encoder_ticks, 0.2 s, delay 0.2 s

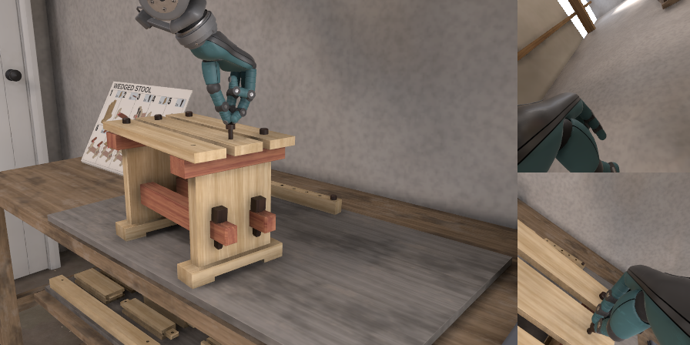R joints -54 23 -64 111 -69 -98 128, -65 -118 294, -3 -6 -100, 62 -79 3, 0, tips 15 41 124, 23 48 125, 6 49 125, -10 41 60. L joints 120 14 -95 110 -33 -27 84, 391 -264 987, 69 -72 0, 64 61 -47, 22, tips 16 -21 124, 15 -72 125, 7 -43 74, -10 -40 66. Torso joints 726. Base. Camera -875 -135 422, 96 -4 -27, -4 -100 0
1438,2311,1325,3314,1261,938,3510,0,15,41,124,23,48,125,6,49,125,-10,41,60,3415,2207,968,3300,1669,1741,3000,22,16,-21,124,15,-72,125,7,-43,74,-10,-40,66,726,0,0,2048

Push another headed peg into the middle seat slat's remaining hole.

1444,2306,1330,3298,1268,948,3514,0,17,55,119,22,42,123,6,44,121,-10,42,57,3416,2207,968,3300,1669,1742,3001,22,16,-21,124,15,-72,125,7,-43,74,-10,-40,66,726,0,0,2048
